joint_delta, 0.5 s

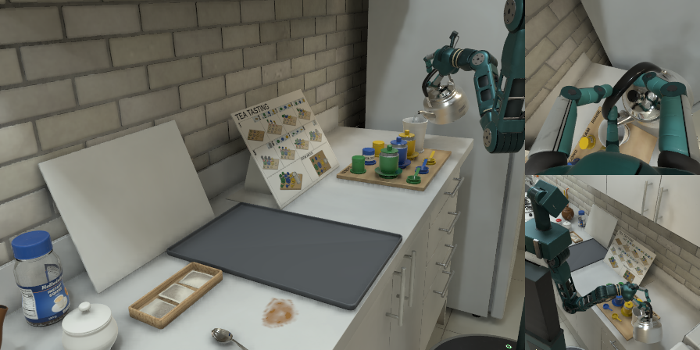R joints 87 5 137 45 -53 119, 197 -468 293, 23 -87 -44, -69 17 -70, 42, tips 0 -9 148, 35 20 153, -34 20 152. Torso joints 777. Base. Camera 610 1269 539, 11 -93 -34, -99 -10 -5

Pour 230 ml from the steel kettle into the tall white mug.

R488491511490502476501t500522484i498499499m502499500 B500500500
